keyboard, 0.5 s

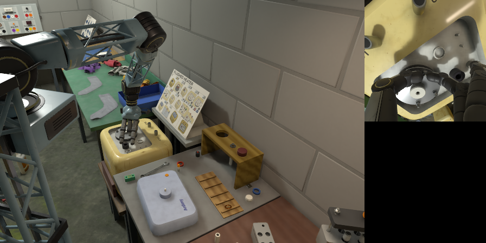R -275 851 1266, -2 99 -13, -14 -13 -98, 6, tips 0 -17 159, 30 111 168, 0 13 161, -30 111 168. Camera 878, 0 52 85, 100 0 0

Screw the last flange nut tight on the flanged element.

> e17 x6 index 0 -8 5 ring 0 -9 6
